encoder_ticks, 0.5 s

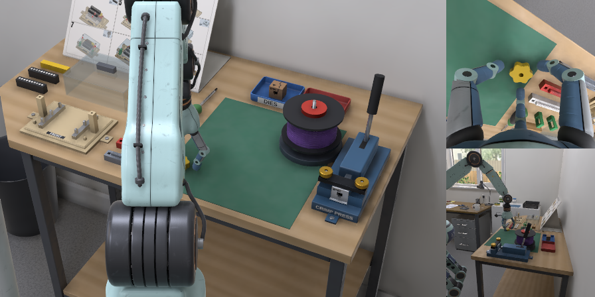R joints -4 38 101 -1 34 -60, 495 31 26, 1 0 -100, 43 90 0, 64, tips 0 -40 147, 34 20 147, -35 20 146. Torso joints 283. Base. Camera -693 -142 1024, 78 5 -63, 6 -100 0
2008,2480,3193,2037,2431,1364,64,0,-40,147,34,20,147,-35,20,146,283,0,0,2048

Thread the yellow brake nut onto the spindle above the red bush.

2008,2490,3193,2036,2420,1364,62,0,-37,147,32,18,147,-32,18,146,283,0,0,2048
